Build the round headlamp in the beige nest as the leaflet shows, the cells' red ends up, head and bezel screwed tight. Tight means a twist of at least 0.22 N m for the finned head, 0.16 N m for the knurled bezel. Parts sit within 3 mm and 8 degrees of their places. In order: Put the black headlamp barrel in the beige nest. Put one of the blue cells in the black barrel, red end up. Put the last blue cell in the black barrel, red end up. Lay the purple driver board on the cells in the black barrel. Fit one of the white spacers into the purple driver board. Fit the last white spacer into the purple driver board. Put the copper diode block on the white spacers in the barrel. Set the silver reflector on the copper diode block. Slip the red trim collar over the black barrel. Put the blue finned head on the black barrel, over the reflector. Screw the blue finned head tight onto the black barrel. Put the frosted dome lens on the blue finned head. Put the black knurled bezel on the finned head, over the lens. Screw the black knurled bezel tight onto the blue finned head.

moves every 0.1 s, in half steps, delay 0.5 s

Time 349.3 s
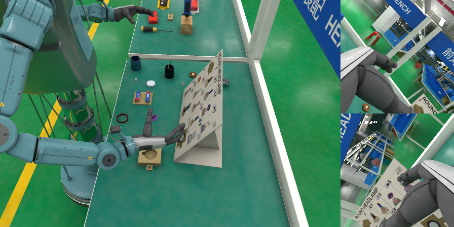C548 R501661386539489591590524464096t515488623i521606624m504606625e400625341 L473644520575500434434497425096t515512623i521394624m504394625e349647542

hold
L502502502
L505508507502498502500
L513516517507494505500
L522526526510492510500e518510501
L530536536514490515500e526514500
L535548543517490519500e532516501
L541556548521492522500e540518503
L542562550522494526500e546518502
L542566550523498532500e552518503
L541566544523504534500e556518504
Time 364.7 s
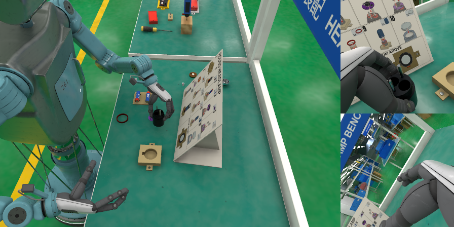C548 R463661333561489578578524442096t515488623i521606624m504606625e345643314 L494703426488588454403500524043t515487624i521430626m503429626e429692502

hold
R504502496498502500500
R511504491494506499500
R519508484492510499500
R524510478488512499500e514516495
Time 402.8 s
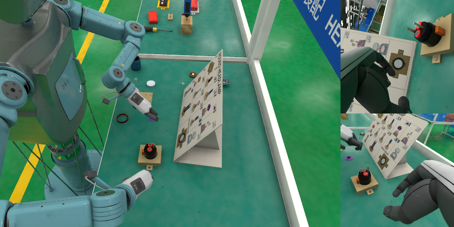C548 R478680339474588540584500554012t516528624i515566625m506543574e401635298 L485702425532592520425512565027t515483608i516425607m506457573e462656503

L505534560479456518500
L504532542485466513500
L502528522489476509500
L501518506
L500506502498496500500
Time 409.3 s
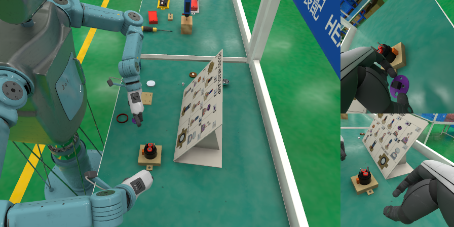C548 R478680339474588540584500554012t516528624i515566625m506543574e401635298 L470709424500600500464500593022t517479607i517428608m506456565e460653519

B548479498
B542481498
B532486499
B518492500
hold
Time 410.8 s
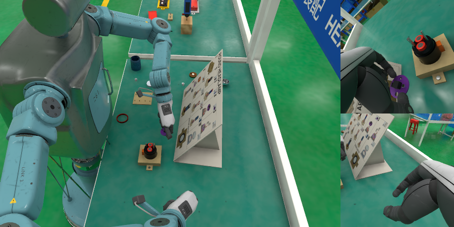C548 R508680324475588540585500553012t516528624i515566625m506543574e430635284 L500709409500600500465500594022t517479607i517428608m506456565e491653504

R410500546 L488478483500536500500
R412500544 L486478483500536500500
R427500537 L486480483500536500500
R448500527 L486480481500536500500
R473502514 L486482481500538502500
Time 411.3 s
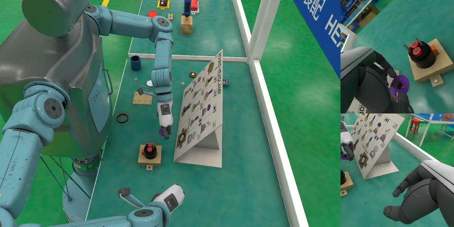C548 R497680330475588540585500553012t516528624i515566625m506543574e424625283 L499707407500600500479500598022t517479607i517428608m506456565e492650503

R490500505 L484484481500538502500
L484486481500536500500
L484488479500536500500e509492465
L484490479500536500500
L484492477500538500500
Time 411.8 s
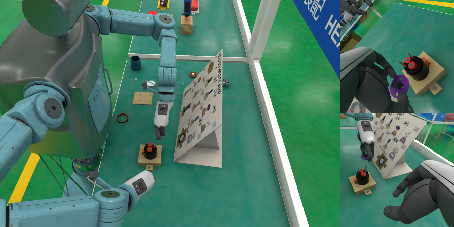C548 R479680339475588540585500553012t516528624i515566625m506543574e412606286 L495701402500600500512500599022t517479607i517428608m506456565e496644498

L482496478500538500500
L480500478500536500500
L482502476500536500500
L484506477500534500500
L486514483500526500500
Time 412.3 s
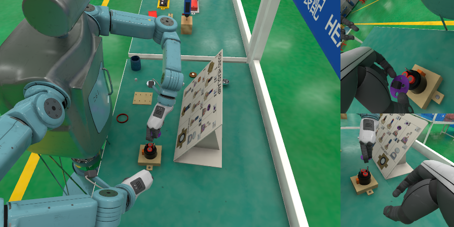C548 R478680339475588540585500553012t516528624i515566625m506543574e411605286 L491698397500600500544500590022t517479607i517428608m506456565e498642489

L491520489500516500500
R500500500 L496516496
hold
hold
hold
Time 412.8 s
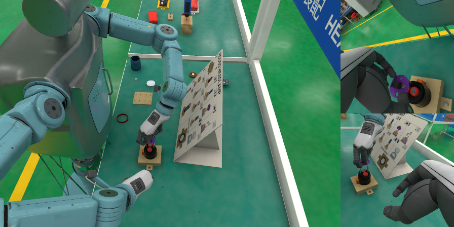C548 R478680339475588540585500553012t516528624i515566625m506543574e411605286 L486698391500600500571500571022t517479607i517428608m506456565e498645477

L502506498500502500500
L502512498500506502500
L500516498
L502516498t499496499
L502518500
L500520500
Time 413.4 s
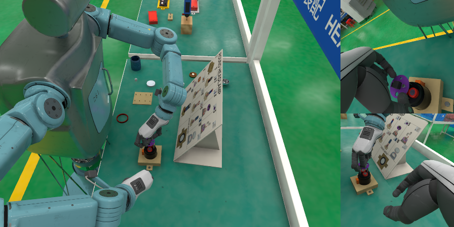C548 R478680339475588540585500553012t516528624i515566625m506543574e411605286 L485701390500600500574500567022t517479607i517428608m506456565e497647474

L500522500e498504498
L500526500
L500516500
Lt500498500i500503500
hold
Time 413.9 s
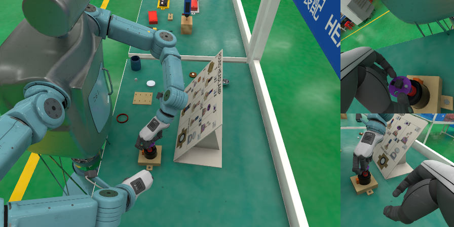C548 R478680339475588540585500553012t516528624i515566625m506543574e411605286 L486705390499600500576501565022t517479607i517429608m506456565e497649473

Li500503500
Lt500499500i500503500
hold
hold
hold
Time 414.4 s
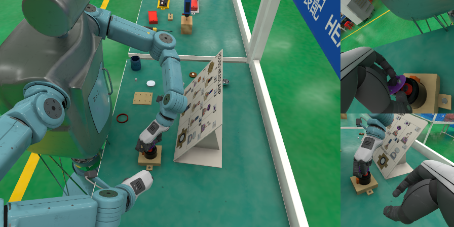C548 R478680339475588541585500553012t516528624i515566625m506543574e411605286 L485708390499600500576501565016t516475606i517432607m506456565e496650472

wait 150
Lt500502501i500499500m500500502
Lt499506502i499494501m500501505
Lt499509502i499490501m500500506
Lt499509501i499490501m500499505
Lt499506499m500499505
Lt500503499i500498500m500500504
Lm500500504
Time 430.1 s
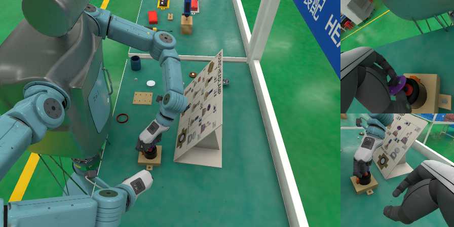C548 R478680339475588541585500553012t516528624i515566625m506543574e411605286 L485708390499600500576501566015t516474606i517432607m506456566e496650472

Lm500501504
Lm500501504
hold
hold
L498502500503500490500
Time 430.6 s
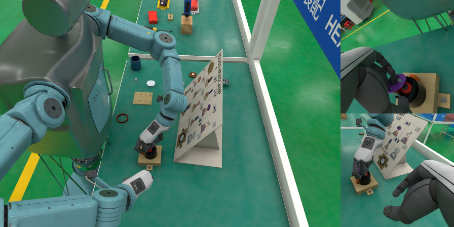C548 R478680339475588541585500553012t516528624i515566625m506543574e411605286 L486709390499600500576501566030t515484607i516422608m506456572e496650472

L496500500508500479500
L494496499511500471500m499499501
L494494499513500467500
L494494499513500465500
L496494498511500465500m500500498
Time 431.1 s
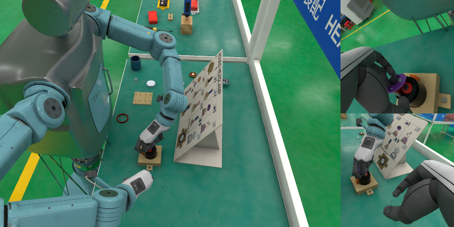C548 R478680339475588540585500553012t516528624i515566625m506543574e411605286 L486708390499600500575500566030t516484607i516422608m506457576e496650472

L496496498509502471500m501500498e500486476
L498498498510502477500e494510480
L500500500507500483500
L500500500503500490500e495512492
L500500500502500496500
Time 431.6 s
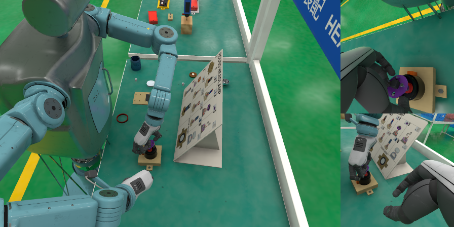C548 R478680339475588540585500553012t516528624i515566625m506543574e411605286 L486707390527596511571472564030t516484607i516422608m505456577e498641468

hold
hold
hold
L500500500496500500500e499514510
L500500500490502501500e500522522
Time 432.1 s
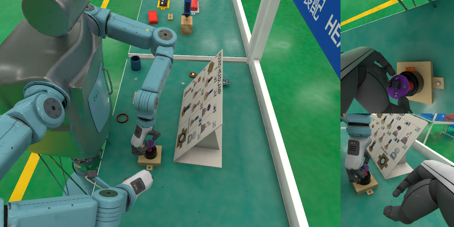C548 R478680339475588540585500553012t516528624i515566625m506543574e411605286 L486707390542589516566457562030t516484607i516422608m506456575e497641464

L498500502484504501500e499530534
L500498502482504500500
L500498502484504501500
L500498500488502501500
L500500500492502501500
hold
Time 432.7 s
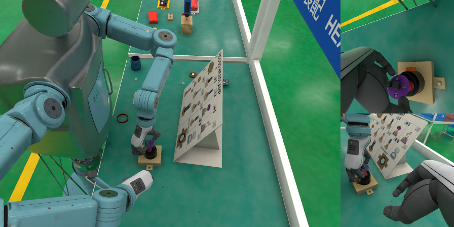C548 R478680339475588541585500553012t516528624i515566625m506543574e411605286 L486706390542590513566459563030t516484607i516422608m506456575e497644466

L500500500500500500500
hold
hold
Lt501495499i500504499
hold
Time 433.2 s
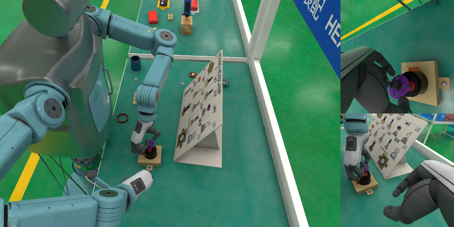C548 R478680339475588541585500553012t516528624i515566625m506543574e411605286 L486706390542591501568468565030t516484607i516422608m506456575e497648473

Li501505500
Lt500501500i501505500
hold
Lt500501500i499500500
Lt500498500i500501500m500500499
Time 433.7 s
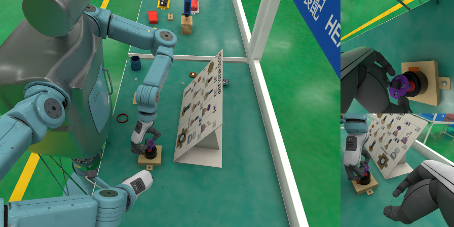C548 R478680339475588540585500553012t516528624i515566625m506543574e411605286 L486706390542591501568468565027t516482607i516424607m506456575e497648473

Lt500495499i500503499m500500497
hold
Lt500495499i500504499m500500497
Lm500500497
Lm500500497
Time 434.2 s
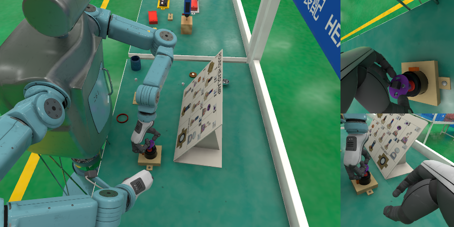C548 R478680339475588541585500553012t516528624i515566625m506543574e411605286 L486706390542591501568468565025t516482606i517428607m506456575e497648473

Lm500500497
L500502500500500502500m500500497
L500500500503500506500
L502498500503500512500m500500497
L502496500506500518500
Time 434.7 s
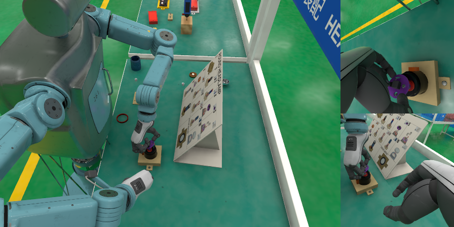C548 R478680339475588540585500553012t516528624i515566625m506543574e411605286 L486706390542591501568468565022t516480607i517429607m506456570e497648473

L502496500506500520500i501504499m500500497
L502496500506500520500
L502498498508500521500
L502500498508500523500m500499498
L502502500508500525500
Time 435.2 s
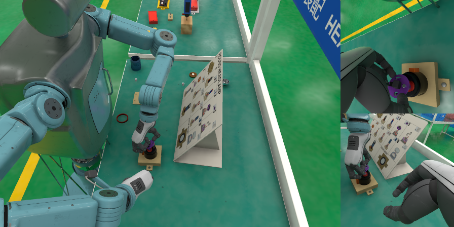C548 R478680339475588541585500553012t516528624i515566625m506543574e411605286 L486706390536593502570471565022t516479607i517429607m506456566e497648472

L502504500508500525500
L502506500508500523500t500498499i500503499
L500506500508500517500m500500502
L500506498505500514500
R500500500
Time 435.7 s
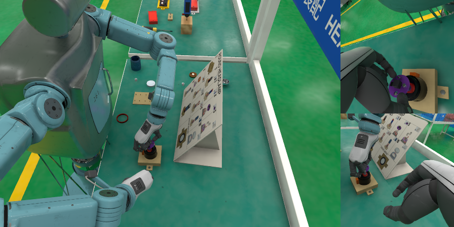C548 R478680339475588540585500553012t516528624i515566625m506543574e411605286 L486705390517598509575481563021t517479607i517429608m506456563e496649470

L500500500
hold
hold
hold
L500502502490500501500
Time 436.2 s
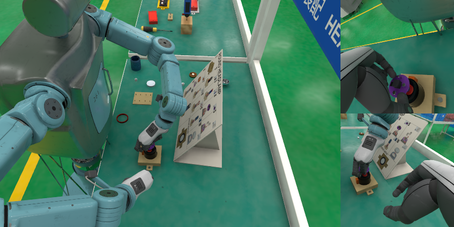C548 R478680339475588540585500553012t516528624i515566625m506543574e411605286 L485706390500599514578491562022t517479607i517429608m506455564e495652465

L500504502482500500500
L500506504480500500500
L500508502482500500500
L502510500
L500510500
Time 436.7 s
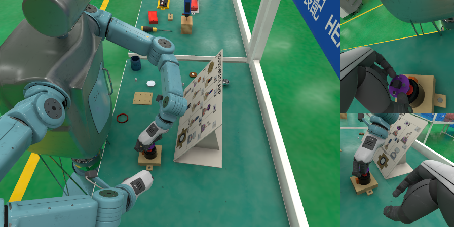C548 R478680339475588541585500553012t516528624i515566625m506543574e411605286 L485706390500599514578491562022t517479607i517429608m506455564e495652465

L500510500
L500508500
hold
hold
Lt500499500i500502500
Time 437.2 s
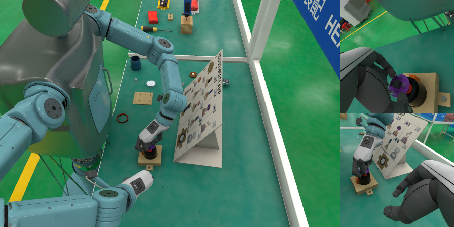C548 R478680339475588541585500553012t516528624i515566625m506543574e411606286 L486708390500600500577500563022t517479607i517429608m506455564e494656472

L500504500500498500500t500500501i500501500
Lt500501500i500499500
Lt500502500i500498500
Lt499503500i500497500
Lt499503500i500497500
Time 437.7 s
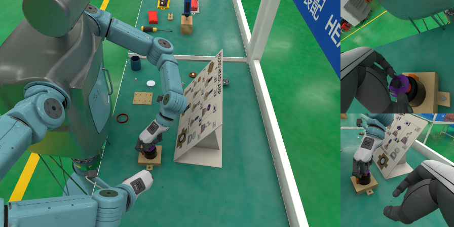C548 R478680339475588540585500553012t516528624i515566625m506543574e411605286 L486709390500600500578500563022t517478606i517429608m506455564e494657472

Lt499504500i499496500
L500496500t500502500m500501504
L500480500500502500500m500500506
L500464500i500499500m500500506
L500456500m500500505
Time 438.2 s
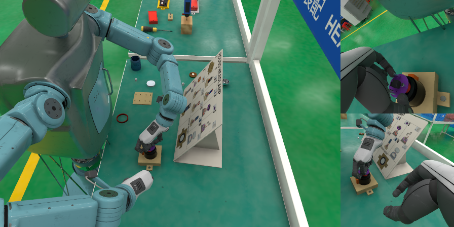C548 R478680339475588541585500553012t516528624i515566625m506543574e411606286 L486709390500600500577500564025t516481606i517426608m506455564e494657472

L500458500m500501504
L500474500m500501503
hold
hold
hold
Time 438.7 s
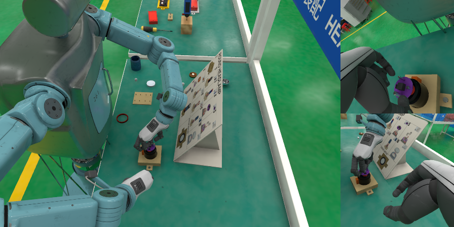C548 R478680339475588540585500553012t516528624i515566625m506543574e411605286 L486704390501600500578500563029t516483607i516423608m506455570e494655472

Lt500501501i500499502
Lt501505508i499493510
Lt502513515i498483516
Lt499523516i499478514
Lt500523509i501483507
Lt499515502
Lt499507498i501496499
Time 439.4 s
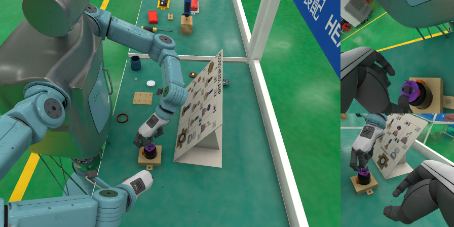C548 R478680339475588540585500553012t516528624i515566625m506543574e411605286 L486700390501600500578499563030t516484607i516422609m506457574e495653473

hold
hold
hold
hold
hold
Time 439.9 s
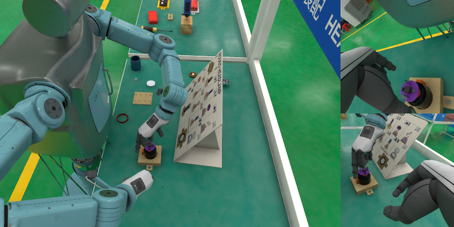C548 R478680339475588540585500553012t516528624i515566625m506543574e411605286 L486700390501600500578500563068t517510624i515398625m506457574e495653473

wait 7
Le486530497
Le471560491
Le462572481
Le458568476
L500500500500500500500e453564470
Le451558464
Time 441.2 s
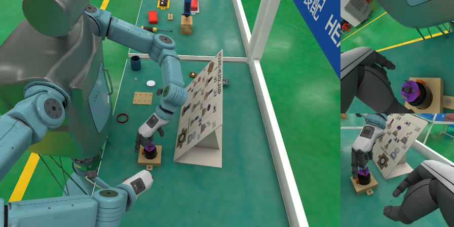C548 R478680339475588540585500553012t516528624i515566625m506543574e411605286 L486700390501600500578499563071t516512623i515394624m506457574e495653473

Le448552459
Le446544455
Le450534456
hold
hold
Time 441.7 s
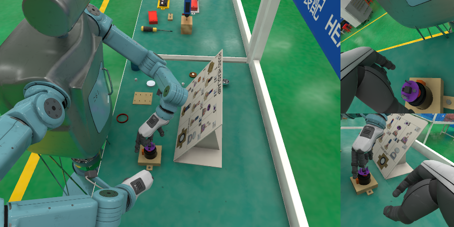C548 R478680339475588540585500553012t516528624i515566625m506543574e411605286 L486700390500600500578500563071t516512623i515394624m506457574e486669468

hold
hold
hold
hold
hold
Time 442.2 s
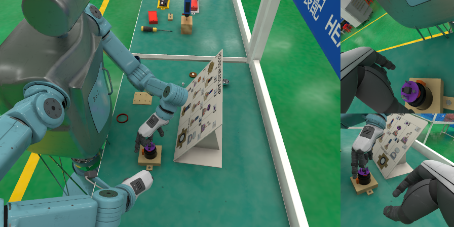C548 R478680339475588540585500553012t516528624i515566625m506543574e412605286 L486700390500600500578500563071t516512623i515394624m506457574e474679458

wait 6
L482500520502488502500t500490502i500503501e495516529
L462500542505476506500t500484502i500508502e494526563
L442500564505464508500t500483501i500511501e491530597
L433500578505458510500t500487500i500512500e485526618
L434504590505454514500t500488500i500511500e465530620
L442506596505452516500t499487500i499512500
L457508602503452514500t499491500i499513500
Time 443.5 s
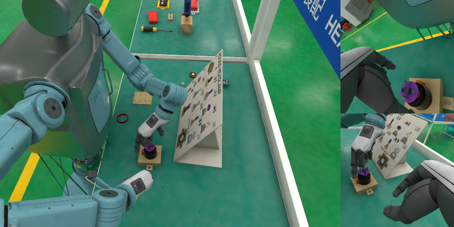C548 R478680339475588541585500553012t516528624i515566625m506543574e412605286 L484700392500600501576500566070t516510623i515395624m506457574e474680460

L470508609501452514500t500494500i500512500
L482510612499452514500i500511500
L488512614499452514500i500505500
L494514615499454514500t500498500i500504500e389458625
L498516615497454514500t500497500e384438617
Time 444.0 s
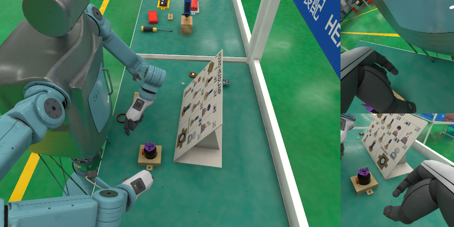C548 R478680339475588541585500553012t516528624i515566625m506543574e411606286 L468700412490599503546502589038t515488624i515413625m506457574e466688488

L502516614497454512500i501505500e385418609
L504516616497456512500t500490498i501512498m500500498e392404592
L504516614497456512500t500498500i500502500m500500501e396406566
L504516610497456512500i500496500e397426535
L504516612497456512500t500504501e400454505
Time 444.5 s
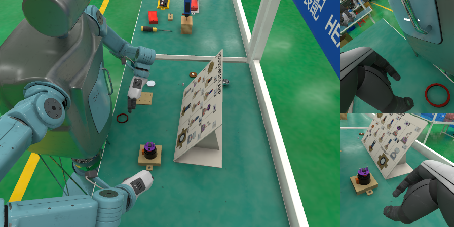C548 R478680339475588541585500553012t516528624i515566625m506543574e411605286 L463703442478597495503506600025t515482624i515426625m506457574e441685522

L504516616497456512500e406476484
L503516618499454514500e419490475
L501518618499454514500e435496474
L501518616497454514500
L500518610497456512500
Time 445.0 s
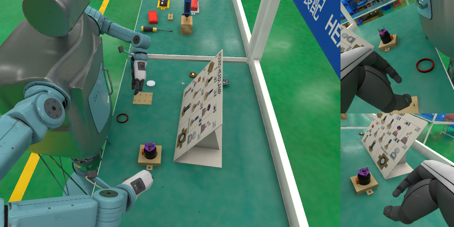C548 R478680339475588541585500553012t516528624i515566625m506543574e411606286 L464707471472594481462508592017t515476624i516432625m507457574e412663543

L496520585497464510500
L493522555497474508500
L492516525499486506500
L497508508
hold
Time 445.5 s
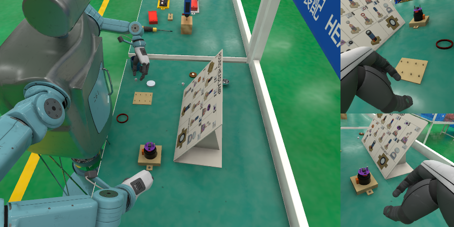C548 R478680339475588541585500553012t516528624i515566625m506543574e411606286 L465710501472590466428504569022t515479625i516427625m506457575e392659538

hold
hold
L493510487t500494500i500504500
L486520477
L484524473t500494500
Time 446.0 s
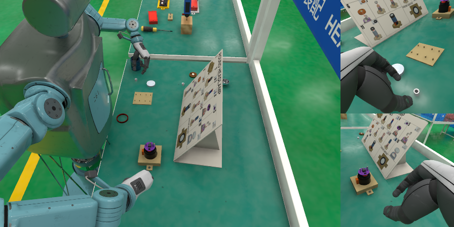C548 R478680339475588541585500553012t516528624i515566625m506543574e411605286 L464714513475588459415500553022t515479625i516427625m506457575e389660535

L486526477t500495500i500504500
L490528483t500495500i500504500
L493526491t500496500
L498516496t500496500i500504500
Lt500495500i500504500
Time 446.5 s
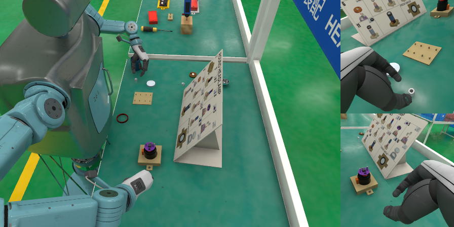C548 R478680339475588540585500553012t516528624i515566625m506543574e411605286 L462716510474588459415500553016t515474625i516431625m506457575e387661534

Li500504500
Lt500495500i500504500
Lt500495500i500504500
Lt499495500i500505500
Lt500499499i500502499
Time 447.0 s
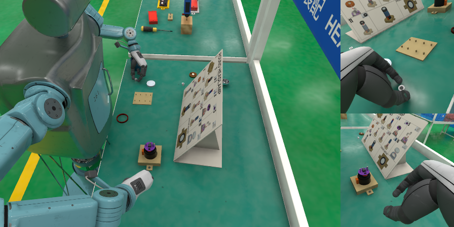C548 R478680339475588540585500553012t516528624i515566625m506543574e411605286 L460722507475588459415500553007t516468625i516435625m506457575e386663531

L500490496t500497498i500504498m500500498
L501470490500502500500m500500497
L505458469500506500500t501494498i501505499
L513462441500512500500t500494499m500500497
L518470414500516500500e530494523
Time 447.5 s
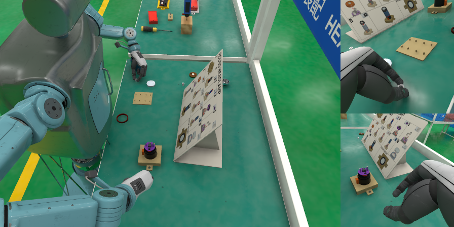C548 R478680339475588540585500553012t516528624i515566625m506543574e411605286 L460722507475588459415500553000t515463625i516440626m506457575e386663531

L521474400500518500500m500500497e547500528
L522478394500520500500t501494499i501505499m500500497e563510528
L524478389498522500500i501506498m500500497e579520527
L524478387498522500500t501493498i501507498m500500497e592528520
L522478388500520498500t501492497i501508497m500500497e601538507
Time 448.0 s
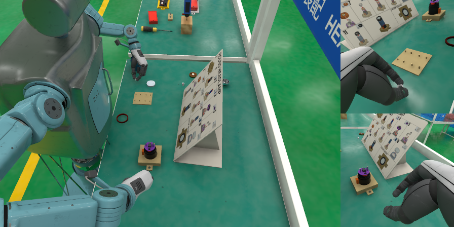C548 R478680339475588540585500553012t516528624i515566625m506543574e411605286 L462714498472588461419500558000t515462624i516441625m507456571e386661533

L522478390500520498500t501491497i501508498m500500497e605554486
L522478390498522500500e607572460
L524478387498522500500m500499498e608580434
L524480385498520500500e607576416
L524478387500520500500e606564404
